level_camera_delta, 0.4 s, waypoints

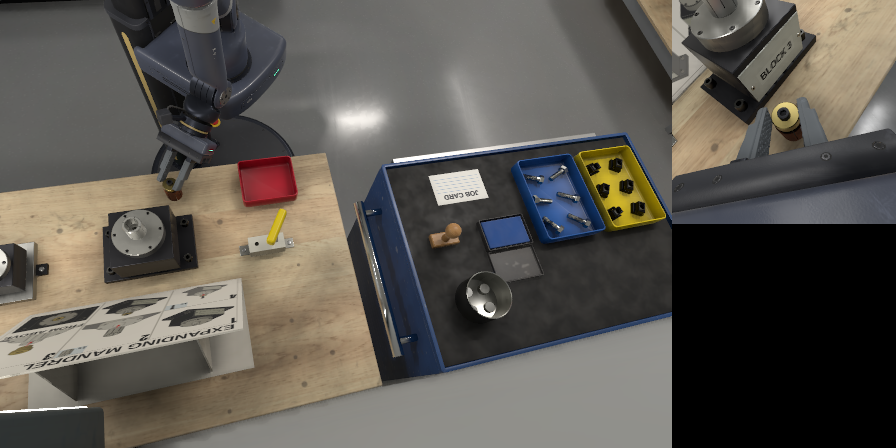R -252 873 443, -40 59 -71, -87 0 49, 31. Base. Camera 936, 13 92 38, 99 -14 0

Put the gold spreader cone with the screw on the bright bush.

R491391464500509501469 B500500500
